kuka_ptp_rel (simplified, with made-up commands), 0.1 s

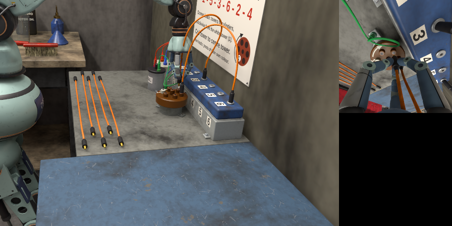R joints 2 44 74 -11 56 64, 620 -63 143, 4 -16 -99, 49 -86 16, 11, tips 0 -13 147, 11 7 146, -12 7 147. Torso joints 322. Base. Camera 192 -1217 552, 30 86 -42, 95 -29 8

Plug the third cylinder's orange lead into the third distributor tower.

PTP_REL {A1 0.00, A2 0.19, A3 0.12, A4 -0.04, A5 -0.31, A6 0.07}
GRIP(0.0)
